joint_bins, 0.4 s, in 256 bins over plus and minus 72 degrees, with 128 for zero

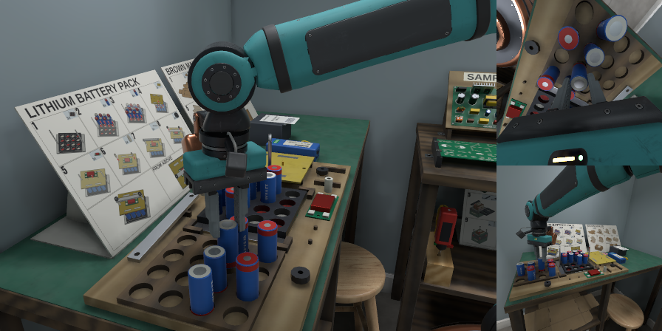R joints -29 -3 109 0 74 66, 550 266 907, 0 0 -100, 61 79 0, 31. Camera 289 711 1217, 42 -83 -38, -90 -45 -1

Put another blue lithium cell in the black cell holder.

131 125 119 128 140 120 55
